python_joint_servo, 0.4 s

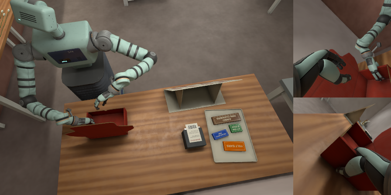R joints 53 27 -51 91 89 -72 -9, 458 25 20, 1 3 -100, 8 100 3, 4, tips 12 34 104, 18 50 104, 3 52 104. L joints 26 66 -8 129 102 -53 6, 440 167 245, 25 -43 -87, -49 72 -50, 26, tips 13 -20 105, 18 -59 105, 3 -59 106. Torso joints 227. Base. Camera 821 407 1053, -43 3 -90, 16 99 -4
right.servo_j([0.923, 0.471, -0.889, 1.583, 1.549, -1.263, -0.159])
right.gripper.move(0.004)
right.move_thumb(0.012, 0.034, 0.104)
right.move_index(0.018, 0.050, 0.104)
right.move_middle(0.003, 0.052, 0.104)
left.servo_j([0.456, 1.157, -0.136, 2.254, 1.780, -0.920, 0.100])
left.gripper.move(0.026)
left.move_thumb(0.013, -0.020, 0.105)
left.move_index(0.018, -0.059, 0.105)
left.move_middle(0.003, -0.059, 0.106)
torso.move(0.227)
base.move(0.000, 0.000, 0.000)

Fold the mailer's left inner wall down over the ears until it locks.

right.servo_j([0.917, 0.467, -0.888, 1.580, 1.547, -1.254, -0.169])
right.gripper.move(0.010)
right.move_thumb(0.012, 0.031, 0.104)
right.move_index(0.019, 0.054, 0.104)
right.move_middle(0.003, 0.055, 0.104)
left.move_index(0.018, -0.058, 0.105)
left.move_middle(0.003, -0.058, 0.106)
